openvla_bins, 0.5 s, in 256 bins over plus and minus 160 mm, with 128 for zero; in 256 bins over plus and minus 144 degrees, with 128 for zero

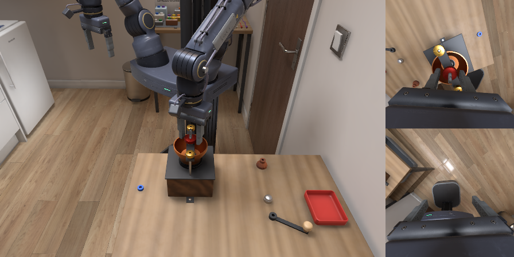R -342 -293 997, 0 80 61, -79 -37 49, 110. L -6 24 782, 0 79 61, -87 -30 39, 47. Base. Camera 1500, 0 -80 -61

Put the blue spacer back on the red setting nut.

128 128 128 128 128 128 255 128 106 112 128 127 128 108 128 128 128
